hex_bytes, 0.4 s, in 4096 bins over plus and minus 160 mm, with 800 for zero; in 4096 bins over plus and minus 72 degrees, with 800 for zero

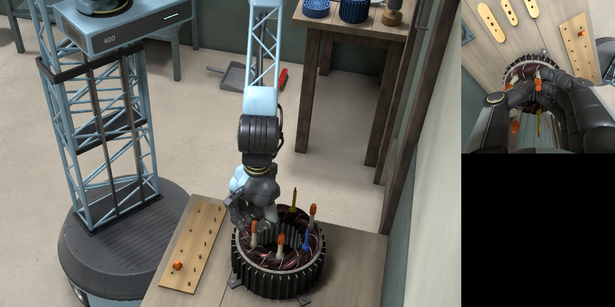R 63 1101 946, 0 100 -1, -70 1 71, 9, tips 0 -17 176, 30 11 177, 0 15 178, -30 11 177. Base. Camera 2140, 0 68 73, 100 -1 0

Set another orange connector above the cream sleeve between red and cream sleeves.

7FF80E8007FB80AC24F1F8007A0820800800800800870820800800800800800800
